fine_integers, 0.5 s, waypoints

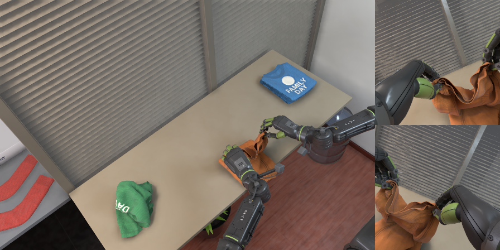R 575 -83 152, 57 35 -74, 79 1 61, 0, tips 16 45 122, 20 59 125, 4 59 125, -12 53 122, -28 55 109. L 584 66 158, 57 -34 -74, -79 1 -61, 0, tips 16 -47 121, 21 -61 126, 4 -60 125, -13 -55 121, -28 -58 109. Base. Camera 74 561 1290, 52 -31 -79, -63 -76 -12
57472,-8350,15189,18143,20724,10075,0,1602,4469,12178,2019,5908,12539,403,5904,12484,-1249,5312,12177,-2785,5518,10944,58364,6555,15806,-18131,20611,-9999,0,1618,-4725,12091,2069,-6088,12563,417,-5994,12452,-1283,-5536,12140,-2805,-5780,10912,0,0,0

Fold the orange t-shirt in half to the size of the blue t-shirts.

63974,-8426,16234,20177,21921,8199,0,1817,6435,11224,2001,4280,11921,405,5302,12241,-1250,5305,12178,-2778,5515,10945,64787,6593,16865,-20132,21910,-8244,0,1842,-6530,11162,1994,-4424,11944,397,-5469,12170,-1283,-5505,12139,-2705,-5681,10912,-11,0,1
